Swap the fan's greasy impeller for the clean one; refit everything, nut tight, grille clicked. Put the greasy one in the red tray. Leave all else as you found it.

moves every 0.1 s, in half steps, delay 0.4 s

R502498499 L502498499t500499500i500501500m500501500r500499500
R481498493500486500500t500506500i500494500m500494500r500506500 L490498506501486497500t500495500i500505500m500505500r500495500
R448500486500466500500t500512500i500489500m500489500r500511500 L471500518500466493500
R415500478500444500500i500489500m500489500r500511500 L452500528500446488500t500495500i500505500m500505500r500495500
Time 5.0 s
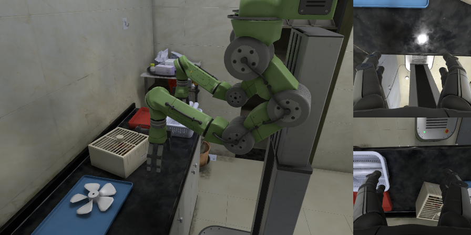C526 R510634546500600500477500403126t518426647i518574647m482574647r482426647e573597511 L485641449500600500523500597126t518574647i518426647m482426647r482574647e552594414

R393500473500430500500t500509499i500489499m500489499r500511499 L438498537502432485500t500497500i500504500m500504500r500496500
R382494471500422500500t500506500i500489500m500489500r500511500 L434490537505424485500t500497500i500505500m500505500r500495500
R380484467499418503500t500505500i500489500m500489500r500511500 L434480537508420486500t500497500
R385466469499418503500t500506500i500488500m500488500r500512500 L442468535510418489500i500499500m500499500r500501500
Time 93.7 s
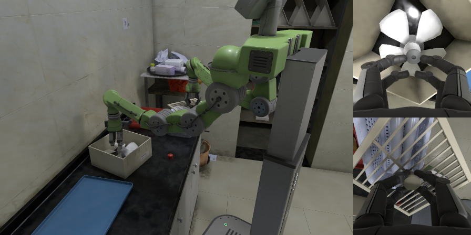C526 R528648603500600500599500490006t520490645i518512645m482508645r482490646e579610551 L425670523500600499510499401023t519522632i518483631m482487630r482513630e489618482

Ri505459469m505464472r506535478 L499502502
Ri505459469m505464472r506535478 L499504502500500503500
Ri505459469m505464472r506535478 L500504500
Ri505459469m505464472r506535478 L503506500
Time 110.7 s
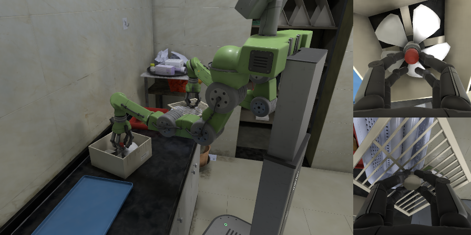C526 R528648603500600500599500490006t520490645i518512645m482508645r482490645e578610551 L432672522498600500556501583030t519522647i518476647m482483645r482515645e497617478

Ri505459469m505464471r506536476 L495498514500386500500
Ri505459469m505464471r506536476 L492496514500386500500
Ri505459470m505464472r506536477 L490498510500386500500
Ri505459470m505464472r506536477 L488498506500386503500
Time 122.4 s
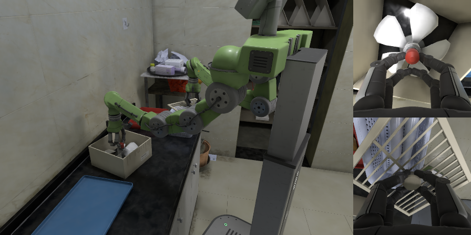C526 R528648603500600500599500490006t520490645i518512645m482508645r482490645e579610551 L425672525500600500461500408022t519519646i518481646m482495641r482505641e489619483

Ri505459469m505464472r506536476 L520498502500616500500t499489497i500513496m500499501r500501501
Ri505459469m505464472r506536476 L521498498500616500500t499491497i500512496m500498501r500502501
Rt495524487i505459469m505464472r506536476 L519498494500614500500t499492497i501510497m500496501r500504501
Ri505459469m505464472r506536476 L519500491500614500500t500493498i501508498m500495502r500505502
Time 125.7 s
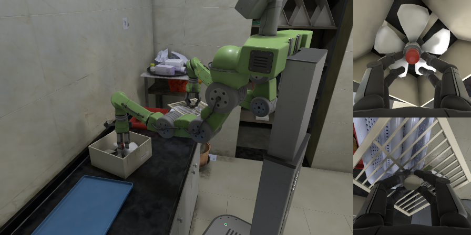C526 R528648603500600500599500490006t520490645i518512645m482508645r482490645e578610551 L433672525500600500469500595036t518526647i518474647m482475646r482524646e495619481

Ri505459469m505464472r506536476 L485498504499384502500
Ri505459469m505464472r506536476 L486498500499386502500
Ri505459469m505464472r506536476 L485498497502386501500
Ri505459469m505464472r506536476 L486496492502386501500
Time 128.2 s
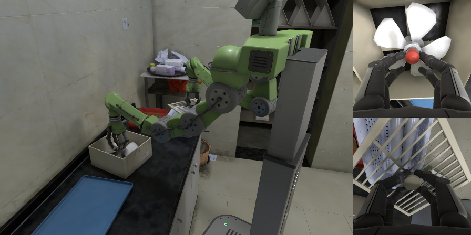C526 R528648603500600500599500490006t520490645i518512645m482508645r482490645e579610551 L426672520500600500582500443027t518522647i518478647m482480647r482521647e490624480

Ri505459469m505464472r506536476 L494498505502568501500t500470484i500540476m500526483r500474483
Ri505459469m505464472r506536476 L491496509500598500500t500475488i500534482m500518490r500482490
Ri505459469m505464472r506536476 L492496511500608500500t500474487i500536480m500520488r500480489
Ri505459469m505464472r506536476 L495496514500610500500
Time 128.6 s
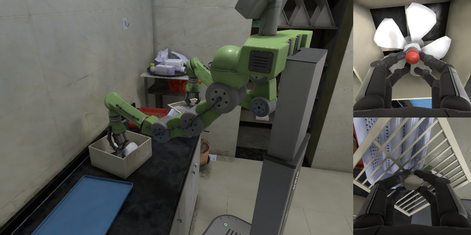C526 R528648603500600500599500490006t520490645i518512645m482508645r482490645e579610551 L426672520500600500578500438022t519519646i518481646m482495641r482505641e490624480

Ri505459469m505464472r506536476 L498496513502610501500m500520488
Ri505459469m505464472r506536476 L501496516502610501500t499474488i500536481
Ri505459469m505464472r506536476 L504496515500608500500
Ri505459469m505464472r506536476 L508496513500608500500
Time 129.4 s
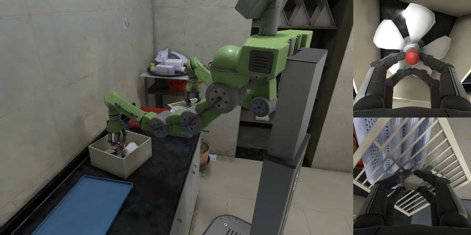C526 R528648603500600500599500490006t520490645i518512645m482508645r482490645e578610551 L425672526500600500450500413022t519519646i518481646m482495641r482505641e489619483

Ri505459469m505464472r506536476 L519496501500608500500
Ri505459469m505464472r506536476 L520496499501610498500
Ri505459469m505464472r506536476 L520496497501610498500
Ri505459469m505464472r506536476 L516496494500582500500
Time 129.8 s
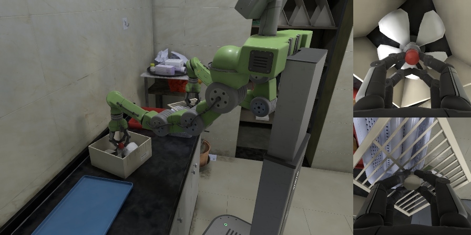C526 R527648603500600500599500490006t520490645i518512645m482508645r482490645e578610551 L427672528500600500404500474022t519519646i518481646m482495641r482505641e491619484

Ri505459469m505464472r506536476 L510496497500540500500
Ri505459469m505464472r506536476 L506496499500510500500
Ri505459469m505464472r506536476
Ri505459469m505464472r506536476
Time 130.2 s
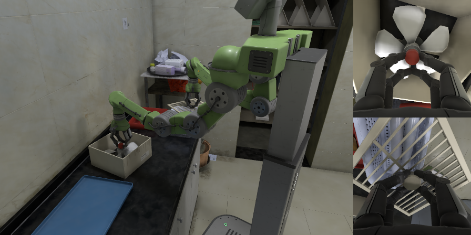C526 R527648603500600500599500490006t520490645i518512645m482508645r482490645e579610551 L430672527500600500412500548022t518519646i518481646m482495641r482505641e493619482

Ri505459469m505464472r506536476 L506496499500508500500
Ri505459469m505464472r506536476 L507496497500524500500
Ri505459469m505464472r506536476 L510496497500534500500
Ri505459469m505464472r506536476 L510496497500536500500
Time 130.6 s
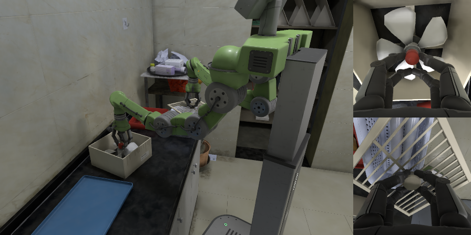C526 R527648603500600500599500490006t520490645i518512645m482508645r482490645e579610551 L431672527500600500417500556022t518519646i518481646m482495641r482505641e493619482

Ri505459469m505464472r506536476 L509496494500536500500
Ri505459469m505464472r506536476 L507496493500538500500
Ri505459469m505464472r506536476 L507496493500538500500
Ri505459469m505464472r506536476 L507496493500538500500
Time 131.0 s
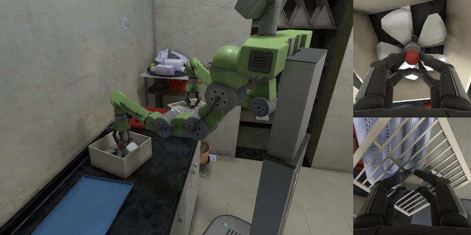C526 R527648603500600500599500490006t520490645i518512645m482508645r482490645e579610551 L432672527500600500428500570022t519519646i518481646m482495641r482505641e494619482

Ri505459469m505464472r506536476 L507496493500538500500
Ri505459469m505464472r506536476 L505496493500538500500
Ri505459469m505464472r506536476 L505496493500538500500
Ri505459469m505464472r506536476 L504496491500538500500
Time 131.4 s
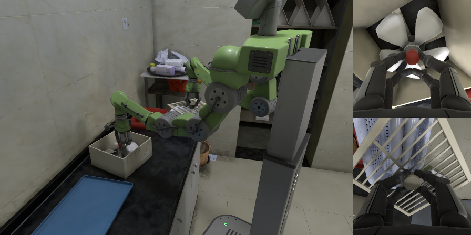C526 R528648603500600500599500490006t520490645i518512645m482508645r482490645e579610551 L432672526500600500450500586022t519519646i518481646m482495641r482505641e495619481

Ri505459469m505464472r506536476 L504496491500538500500
Ri505459469m505464472r506536476 L501496491499538502500
Ri505459469m505464472r506536476 L501496491499538502500
Ri505459469m505464472r506536476 L501496491500538500500
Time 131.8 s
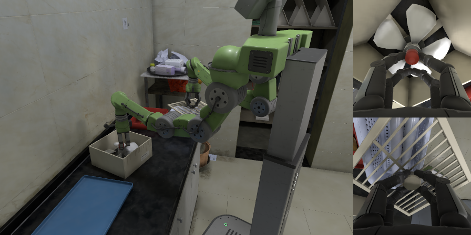C526 R528648603500600500599500490006t520490645i518512645m482508645r482490645e579610551 L433672525500600500475500597022t519519646i518481646m482495641r482505641e496619480

Ri505459469m505464472r506536476 L501496491500538500500
Ri505459469m505464472r506536476 L500496490500538500500
Ri505459469m505464472r506536476 L500496490500538500500t499476489i501534482m500518490r500482490
Ri505459469m505464472r506536476 L499496492502538501500
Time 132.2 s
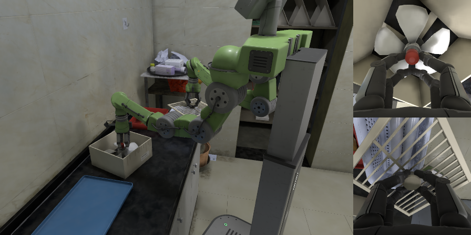C526 R528648603500600500599500490006t520490645i518512645m482508645r482490645e579610551 L433672524500600499502501600021t519519646i518481646m482495641r482505641e496618480

Ri505459469m505464472r506536476 L500496493502530501500
Ri505459469m505464472r506536476 L501496496i501533482
Ri505459469m505464472r506536476 Li501533482
Ri505459469m505464472r506536476 Li502533482
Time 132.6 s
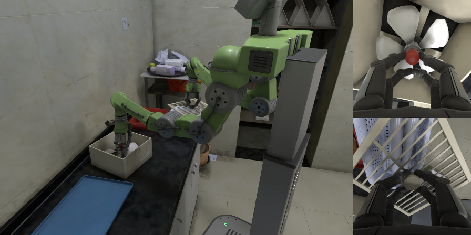C526 R528648603500600500599500490006t520490645i518512645m482508645r482490645e579610551 L433672522501600500528500596021t520519646i518481646m482495641r482505641e496618479

Ri505459469m505464472r506536476 L501498498500500500500i502533483
Ri505459469m505464472r506536476 Li502533483
Ri505459469m505464472r506536476 Li502533483
Ri505459469m505464472r506536476 Li502533483
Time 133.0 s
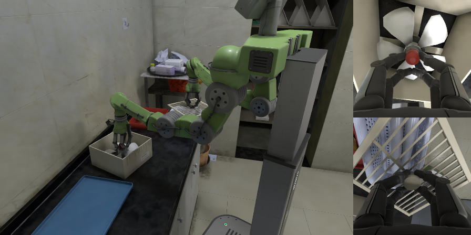C526 R528648603500600500599500490006t520490645i518512645m482508645r482490645e579610551 L433672522500600500536500593021t520519646i518482646m482495641r482505641e496618478

Ri505459469m505464472r506536476 Li502533482
Ri505459469m505464472r506536476 Lt499479491i502530485m500516491r500484491
R489498480i505459469m505464472r506536476 Lt499490497i501514495m500508497r500493497
R470498456500498500500t495524486i505459469m505464472r506536476 Lt500501500i500500501m500500501r500500501
R449498434i505459469m505464472r506536476 Li500499500m500499500r500501500
R433496421500496500500i505459470m505464472r506536476 Lt500501500i500499500m500499500r500501500
R420496419499496502500i505459470m505464472r506536476 Lt500501499i500498499m500498499r500502499
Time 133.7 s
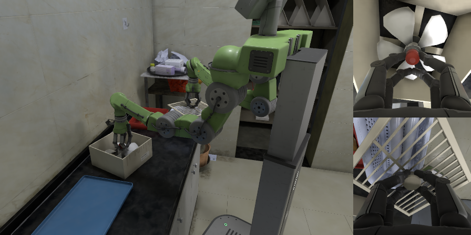C526 R528648603500600500599500490006t520490645i518512645m482508645r482490645e578610550 L433672522500600500536500593021t520519646i518482646m482495641r482505641e496618479

R413498426i505459470m505464472r506536476 Lt500503500i500497500m500497500r500503500
R403498439499498502500i505459470m505464472r506536476 Lt499510500i500490500m500484503r500516503
R398498454499496502500i505459470m505464472r506536476e428484505 Lt499516500i500486500m500476504r500524504
R390496471i505459470m505464472r506536476e420464509 L503476500t499514500i500486500m500475504r500525504e497498500
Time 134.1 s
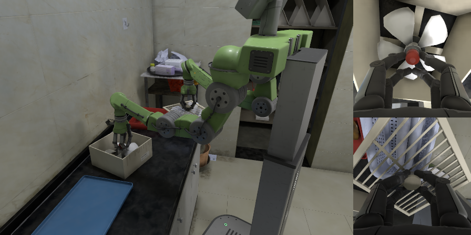C526 R516648589500600500600500492006t520490645i518512645m482508645r482490645e573611546 L433672522500600500536500593026t520521647i518479647m482493642r482507642e496617479

R388496485500496503500i505459470m505464472r506536476e414462515 L504444498t499508500m500482502r500518502
R388496499499496504500i505459470m505464472r506536476e409466521 L507424483500492500500i500495500e495480504
R393496513i505459470m505464472r506536476 L514422463500480500500
R410496517499498504500i505459470m505464472r506536476 L526440432500464500500m500498500r500502500
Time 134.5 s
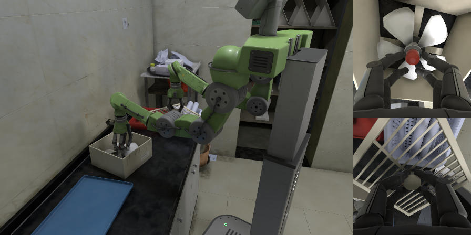C526 R495648578501600499600499494006t520490645i518512645m482508645r482490645e559607546 L433672522500600500536500593048t519533646i518469647m482476645r482524645e496617479

R430494516i505459470m505464472r506536476 L537460403500446500500
R461494509i505459470m505464472r506536476 L539478400498444499500m500499500
R487494505i505459470m505464472r506536476 L533484415498454499500
R500498503i505459470m505464472r506536476 L521490449497470498500
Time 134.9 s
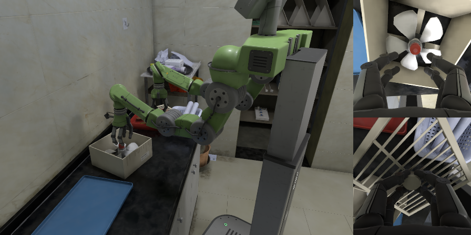C526 R472648578501600498600499496006t520490645i518512645m482508645r482490645e541599551 L434658517500600501528499596059t518538646i518463646m482463646r482537646e499615475

Ri505459470m505464472r506536476 L511498478
Ri505459470m505464472r506536476
Ri505459470m505464472r506536476
Ri505459470m505464472r506536476
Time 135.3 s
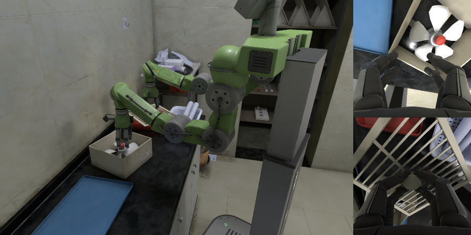C526 R464648579499600499600501497006t520490645i518512645m482508645r482490645e536596552 L441653499499600501493499600060t518538646i518462646m482463646r482537646e507617465

Ri505459470m505464472r506536476
R506494499i505459470m505464472r506536476
Ri505459470m505464472r506536476 L506496499
R506496499i505459470m505464472r506536476
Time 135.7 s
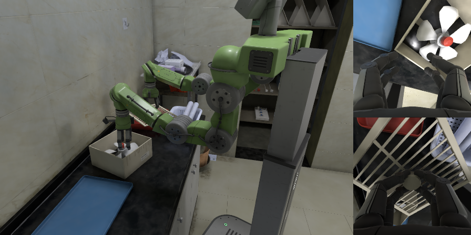C526 R464648580499600499600501497006t520490645i518512645m482508645r482490645e536597552 L441653498500600500490500600060t518538646i518462646m482462646r482537646e507616465

Ri505459470m505464472r506536476
Ri505459470m505464472r506536476
R503498500i505459470m505464472r506536476
Ri505459470m505464472r506536476 B500500502
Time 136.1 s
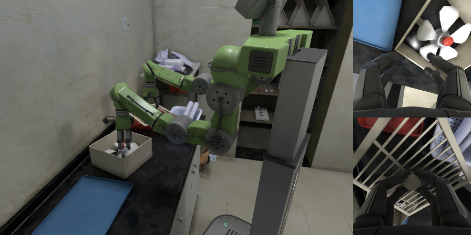C526 R465648580499600499600501497006t520490645i518512645m482508645r482490645e536597552 L442653498500600500490500600060t518538646i518462646m482462646r482537646e507616465

Ri505459470m505464472r506536476 B501501512
Ri505459470m505464472r506536476 B502504528
Ri505459470m505464472r506536476 B503506545
Ri505459470m505464472r506536476 B503508559
Ri505459470m505464472r506536476 B503509568
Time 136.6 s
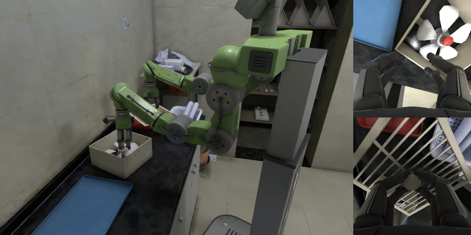C526 R464648579499600499600501497006t520490645i518512645m482508645r482490645e536597551 L442653497500600500490500599060t518538646i518462646m482462646r482537646e507616464

Ri505459470m505464472r506536476 B504509571
Ri505459470m505464472r506536476 B504509568
Ri505459470m505464472r506536476 B503508559
Ri505459470m505464472r506536476 B502506547
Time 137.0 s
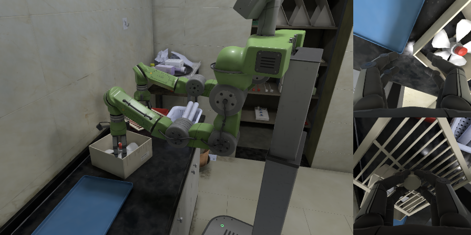C526 R449648560499600498599501511006t520490645i518512645m482508645r482490645e521597540 L437653475500600499476501597060t518538646i518462646m482462646r482537646e507616449

Ri505459470m505464472r506536476 B502503532
Ri505459470m505464472r506536476
Ri505459470m505464472r506536476 L503498505500500500500
Ri505459470m505464472r506536476
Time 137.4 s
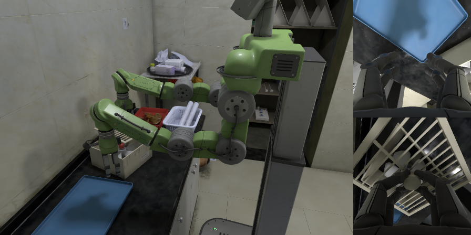C526 R432648529499600499596501529006t520490645i518512645m482508645r482490645e508597525 L436653444500600500459500591060t518538646i518462646m482462646r482537646e509616433

Ri505459470m505464472r506536476
Ri505459470m505464472r506536476
Ri505459470m505464472r506536476
Ri505459470m505464472r506536476
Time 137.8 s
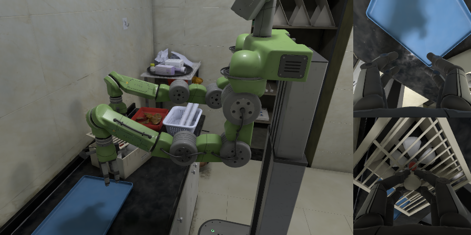C526 R429648523499600498595501533006t520490645i518512645m482508645r482490645e506597523 L437653439500600500455500589060t518538646i518462646m482462646r482537646e510616431

Ri505459470m505464472r506536476
Ri505459470m505464472r506536476
Ri505459470m505464472r506536476
Ri505459470m505464472r506536476
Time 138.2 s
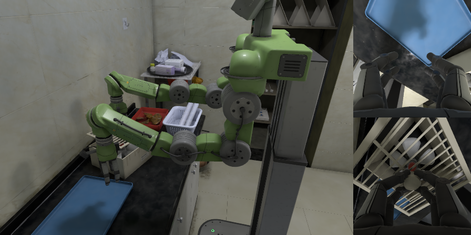C526 R429648523499600498595501533006t520490645i518512645m482508645r482490645e506597523 L437653438500600500455500589060t518538646i518462646m482462646r482537646e510616431

R503506501i505459470m505464472r506536476
R500520500i505459470m505464472r506536476
R501534502i505459470m505464472r506536476
R503540501i505459470m505464472r506536476
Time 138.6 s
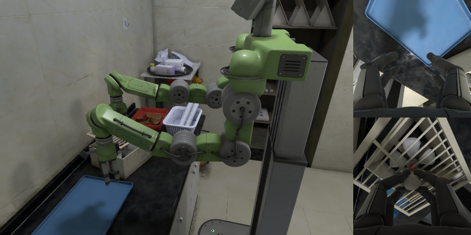C526 R429648523499600498595501533006t520490645i518512645m482508645r482490645e506597523 L437653439500600500455500589060t518538646i518462646m482462646r482537646e510616431

R503538501i505459470m505464472r506536476
R503530501i505459470m505464472r506536476
R503520501i505459470m505464472r506536476
R504512499502500499500i505459470m505464472r506536476
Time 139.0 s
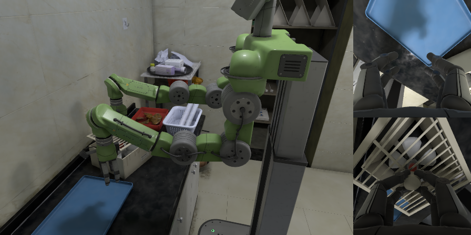C526 R429653523499600498594501533006t520490645i518512645m482508645r482490645e506600523 L437653438500600500455500589060t518538646i518462646m482462646r482537646e510616431

R506506501i505459470m505464472r506536476
R507500503i505459470m505464472r506536476
R509500503i505459470m505464472r506536476
R508496502i505459470m505464472r506536476
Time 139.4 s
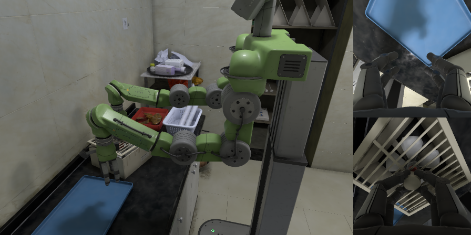C526 R429660523500600499595501533006t520490645i518512645m482508645r482490645e506603523 L437653439500600500455500589060t518538646i518462646m482462646r482537646e510616431

R508498502i505459470m505464472r506536476
R506500501501500497500i505459470m505464472r506536476
R503502501i505459469m505464472r506536475
R503504501499500496500i505459470m505464472r506536476
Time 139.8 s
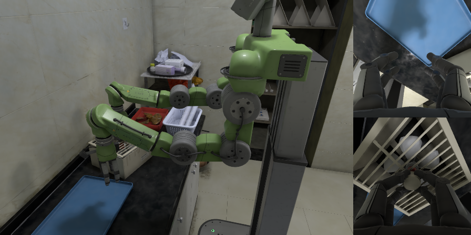C526 R430660524500600499594500533006t520490645i518512645m482508645r482490645e507604523 L437653438500600500455500589060t518538646i518462646m482462646r482537646e510616431

R503504501499500496500i505459470m505464473r506536476
R502506499502500496500i505459470m505464472r506536476
R502506499i505459469m505464472r506536475
Ri505459470m505464472r506536476
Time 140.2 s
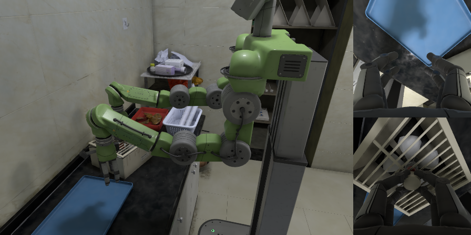C526 R430661524502600499594498533006t520490645i518512645m482508645r482490645e506603523 L437653438500600500455500589060t518538646i518462646m482462646r482537646e510616431

Ri505459470m505464473r506536476
Ri505459470m505464473r506536476
Ri505459470m505464472r506536476
R504506502i505459470m505464472r506536476
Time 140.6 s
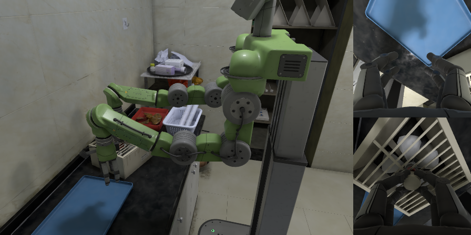C526 R429661523504600500594496533006t520490645i518512645m482508645r482490645e505601523 L437653439500600500455500589060t518538646i518462646m482462646r482537646e510616431

R503510501i505459470m505464472r506536476
R503514501i505459470m505464472r506536476
R503518501499500498500i505459470m505464472r506536476
R504522502i505459470m505464472r506536476
R504526502i505459470m505464472r505536476
R504530502t499526485i500461474m500464474r500537474
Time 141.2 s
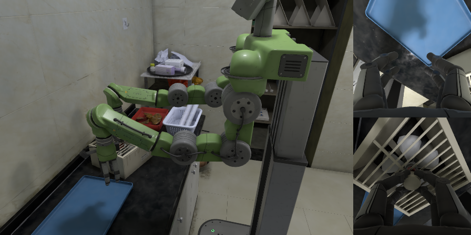C526 R429661523504600500594497533006t520490645i518512645m482508645r482490645e504601523 L437653438500600500455500589060t518538646i518462646m482462646r482537646e510616431

R503532501
R503534501
hold
R504534502
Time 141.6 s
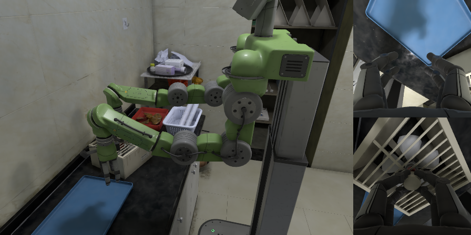C526 R429662523504600500594496533006t520490645i518512645m482509645r482490645e504601523 L438653438500600500455500589060t518538646i518462646m482462646r482537646e509616431

hold
hold
R504524502
R504512502
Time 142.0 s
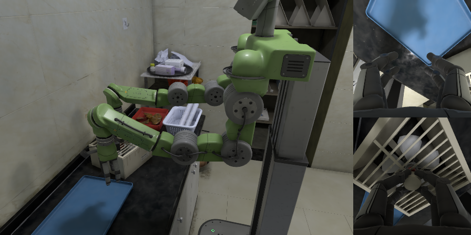C526 R429662523504600500594496533005t521492644i518513645m482509645r482490645e503600523 L438653438500600500455500589060t518538646i518462646m482462646r482537646e509616431

R504502502
R506492501
R506490501
hold
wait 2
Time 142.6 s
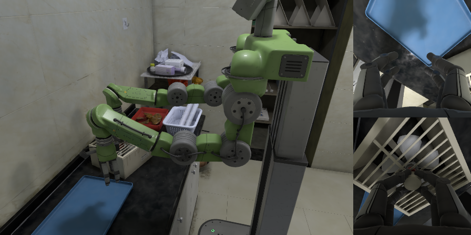C526 R429662523505600500594495533005t521492644i518513645m482509645r482490645e504601523 L437653438500600500455500589060t518538646i518462646m482462646r482537646e509616431

R503494501t497523486i500461475m500465475r500536475
R503496501t498512493i500475486m500478486r500523486
Rt498487501i500505499m500508499r500492499
R503498501t498468502i500528501m500531501r500470501
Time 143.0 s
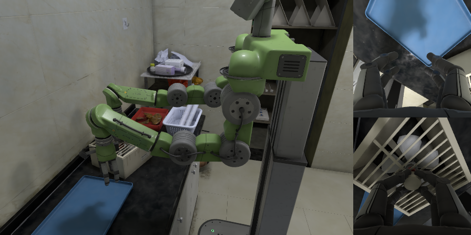C526 R429662523505600500594496533005t521492644i518513645m482509645r482490645e504601523 L437653438500600500455500589060t518538646i518462646m482462646r482537646e510616431

R503496501t498465502i500533501m500536501r500465501
Rt499473501i500532500m500535500r500469501
R506498501t499491500i500513500m500515500r500486500
R504494502i500503500m500503500r500497500
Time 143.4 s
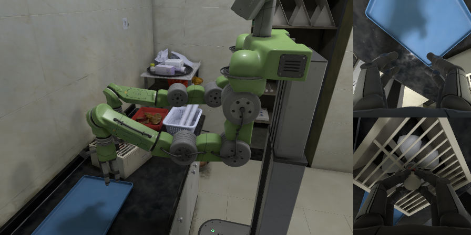C526 R430662524505600500594496533011t520487644i518514645m482511645r482488644e504601523 L437653439500600500455500589060t518538646i518462646m482462646r482537646e510616431

R503488501i500498501
R504480499t500501500m500497500
R507456500t500501500
R516434509i500499500
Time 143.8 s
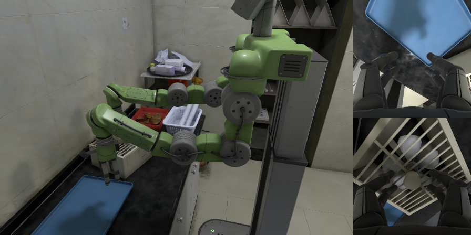C526 R429661523504600500594496533075t518455646i518546646m482546646r482455646e504600523 L437653438500600500455500589060t518538646i518462646m482462646r482537646e510616431

R549436530501500502500
R585456552499502503500
R607474566499504503500
R612478570
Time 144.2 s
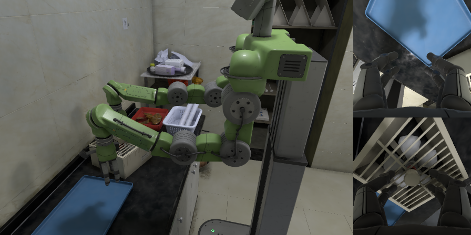C526 R430655524504600500594496533071t518456646i518544647m482543646r482456646e505597523 L437653439500600500455500589060t518538646i518462646m482462646r482537646e510616431

R613484569500502500500
R607486566500504500500
R591490557
R569492543502502499500e550510510 Le498498501
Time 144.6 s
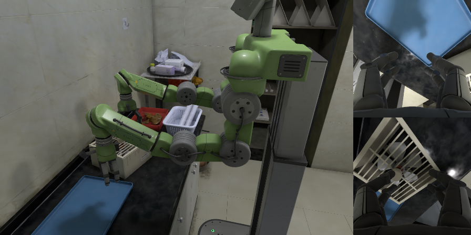C526 R446646534501600500595499531071t518457646i518543647m482543646r482456646e523602528 L437653438500600500455500589060t518538646i518462646m482462646r482537646e510616431

R540496524e527508504
Re506502501
R504500502
hold
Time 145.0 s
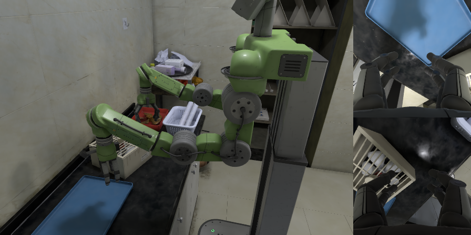C526 R466643546499600499596501530071t518457646i518543647m482543646r482456646e539604531 L437653439500600500455500589060t518538646i518462646m482462646r482537646e510616431

hold
hold
hold
hold
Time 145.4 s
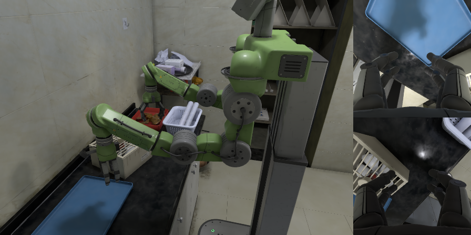C526 R469643549500600500596500529071t518457646i518543647m482543646r482456646e540604531 L437653439500600500455500589060t518538646i518462646m482462646r482537646e510616431

hold
hold
hold
hold
